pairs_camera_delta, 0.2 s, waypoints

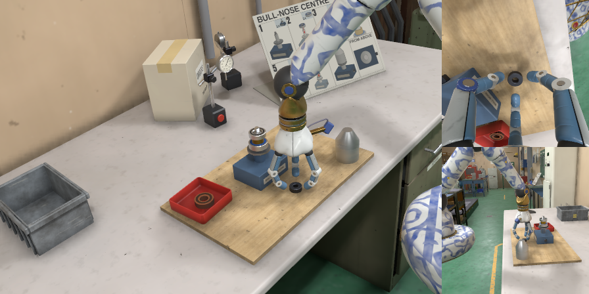R 176 77 1145, 12 84 53, -15 54 -83, 46, tips 0 -30 146, 27 16 147, -27 16 146. Base. Camera 736, -12 -84 -53

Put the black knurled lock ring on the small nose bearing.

position x=+1 y=+11 z=+6 rotation rx=+0.1 ry=-0.1 rz=+0.0 grip=-7 thumb thumb_x=+0 thumb_y=+4 thumb_z=-1 index index_x=-6 index_y=-3 index_z=-1 middle middle_x=+5 middle_y=-3 middle_z=-1 | base forward=+0 left=+0 turn_left=+0.0
